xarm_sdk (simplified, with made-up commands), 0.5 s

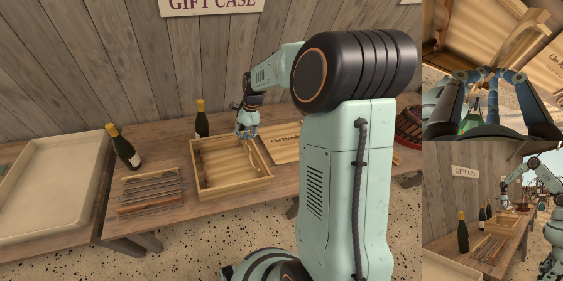R 507 -43 1025, -6 0 -100, 8 -100 -1, 2, tips 0 -13 146, 4 5 145, -6 5 144. Base. Camera 46 196 1563, 65 -12 -75, -18 -98 0
arm.set_servo_cartesian([506.8, -42.7, 1025.4, -179.6, 3.6, 4.6])
arm.set_gripper_position(12)
arm.move_thumb(0.0, -12.6, 146.0)
arm.move_index(3.8, 5.2, 145.2)
arm.move_middle(-5.9, 5.2, 143.9)
base.move(0.0, 0.0, 0.0)

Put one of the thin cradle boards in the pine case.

arm.set_servo_cartesian([514.4, -81.8, 994.0, -180.0, 3.7, 2.6])
arm.set_gripper_position(138)
arm.move_thumb(0.0, 12.1, 131.0)
arm.move_index(-21.4, -13.0, 121.7)
arm.move_middle(17.8, -10.9, 122.4)
